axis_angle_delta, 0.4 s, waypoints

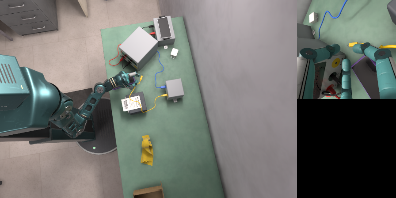R 408 182 83, 70 21 -68, -65 -20 -73, 29, tips 0 -23 153, 20 11 153, -20 11 152. Base. Camera 419 -197 1253, 4 19 -98, 98 -19 0

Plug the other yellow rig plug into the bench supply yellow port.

position: 2.4 1.2 0.3; rotation: 0.63 -0.68 0.38 10.6; thumb: 0.0 0.0 0.0; index: 0.0 0.0 0.0; middle: 0.0 0.0 0.0
base: 0.0 0.0 0.0
